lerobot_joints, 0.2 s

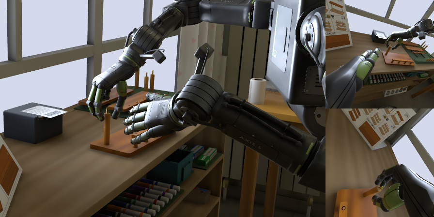R joints 89 37 -104 107 53 -49 54, 510 -65 95, 5 2 -100, 85 52 5, 26, tips 15 26 124, 24 67 125, 6 67 125, -10 40 61, -22 40 56. L joints -5 52 10 121 103 -71 20, 337 202 157, -34 -75 -57, -93 37 7, 30, tips 56 -104 75, 26 -144 96, 5 -154 102, -17 -144 97, -39 -121 88. Torso joints 384. Base. Camera 372 1247 469, 0 -97 -26, -100 -1 6
{"right_j1.pos": 89.4, "right_j2.pos": 37.4, "right_j3.pos": -103.7, "right_j4.pos": 107.1, "right_j5.pos": 52.6, "right_j6.pos": -48.9, "right_j7.pos": 54.4, "right_grip.pos": 27, "right_thumb_x.pos": 14.7, "right_thumb_y.pos": 26.2, "right_thumb_z.pos": 124.0, "right_index_x.pos": 24.4, "right_index_y.pos": 67.4, "right_index_z.pos": 125.3, "right_middle_x.pos": 5.8, "right_middle_y.pos": 67.0, "right_middle_z.pos": 125.0, "right_ring_x.pos": -10.0, "right_ring_y.pos": 40.5, "right_ring_z.pos": 61.3, "right_little_x.pos": -21.7, "right_little_y.pos": 39.8, "right_little_z.pos": 55.8, "left_j1.pos": -5.5, "left_j2.pos": 52.0, "left_j3.pos": 10.5, "left_j4.pos": 121.3, "left_j5.pos": 103.4, "left_j6.pos": -70.8, "left_j7.pos": 20.3, "left_grip.pos": 31, "left_thumb_x.pos": 55.6, "left_thumb_y.pos": -103.8, "left_thumb_z.pos": 74.5, "left_index_x.pos": 26.4, "left_index_y.pos": -143.8, "left_index_z.pos": 96.4, "left_middle_x.pos": 4.8, "left_middle_y.pos": -153.5, "left_middle_z.pos": 102.2, "left_ring_x.pos": -17.2, "left_ring_y.pos": -144.5, "left_ring_z.pos": 97.2, "left_little_x.pos": -39.3, "left_little_y.pos": -120.6, "left_little_z.pos": 88.2, "t1.pos": 383.7, "forward.pos": 0.0, "left.pos": 0.0, "turn_left.pos": 0.0}

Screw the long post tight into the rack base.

{"right_j1.pos": 92.6, "right_j2.pos": 38.6, "right_j3.pos": -107.8, "right_j4.pos": 101.9, "right_j5.pos": 72.3, "right_j6.pos": -36.0, "right_j7.pos": 25.0, "right_grip.pos": 26, "right_thumb_x.pos": 14.8, "right_thumb_y.pos": 26.6, "right_thumb_z.pos": 124.0, "right_index_x.pos": 23.6, "right_index_y.pos": 66.6, "right_index_z.pos": 125.4, "right_middle_x.pos": 5.7, "right_middle_y.pos": 67.0, "right_middle_z.pos": 125.0, "right_ring_x.pos": -10.0, "right_ring_y.pos": 40.6, "right_ring_z.pos": 63.2, "right_little_x.pos": -21.1, "right_little_y.pos": 39.6, "right_little_z.pos": 57.4, "left_j1.pos": -5.4, "left_j2.pos": 52.0, "left_j3.pos": 10.5, "left_j4.pos": 121.4, "left_j5.pos": 103.3, "left_j6.pos": -70.9, "left_j7.pos": 20.3, "left_grip.pos": 31, "left_thumb_x.pos": 55.7, "left_thumb_y.pos": -103.8, "left_thumb_z.pos": 75.0, "left_index_x.pos": 26.4, "left_index_y.pos": -142.8, "left_index_z.pos": 96.9, "left_middle_x.pos": 4.8, "left_middle_y.pos": -153.6, "left_middle_z.pos": 102.1, "left_ring_x.pos": -17.2, "left_ring_y.pos": -144.5, "left_ring_z.pos": 97.1, "left_little_x.pos": -39.9, "left_little_y.pos": -123.0, "left_little_z.pos": 85.0, "t1.pos": 384.2, "forward.pos": 0.0, "left.pos": 0.1, "turn_left.pos": 0.0}
